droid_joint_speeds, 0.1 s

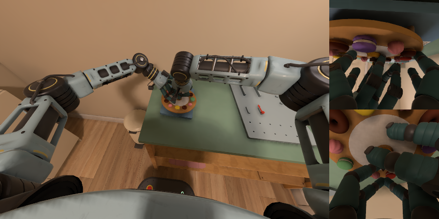R joints 102 18 -102 93 73 -80 7, 549 -35 64, 45 -9 -89, 31 95 6, 0, tips 19 -8 129, 19 7 129, -19 5 129, -19 -5 129. L joints 82 31 -88 75 -48 57 24, 542 -12 66, -6 -80 -60, 100 -7 -1, 100, tips 18 60 131, 19 -56 131, -19 -55 131, -19 56 131. Torso joints 563. Base. Camera 126 8 455, 60 6 -80, 11 -99 0

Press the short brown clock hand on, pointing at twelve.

[0.08, 0.09, -0.05, 0.13, 0.01, 0.14, 0.10, 1.00, 0.000, 0.000, 0.000, 0.000, 0.000, 0.000, 0.000, 0.000, 0.000, 0.000, 0.000, 0.000, 0.02, 0.01, 0.00, 0.04, -0.01, -0.01, 0.03, 0.12, 0.000, 0.000, 0.000, 0.000, 0.000, 0.000, 0.000, 0.000, 0.000, 0.000, 0.000, 0.000, -0.008, 0.000, 0.000, 0.00]
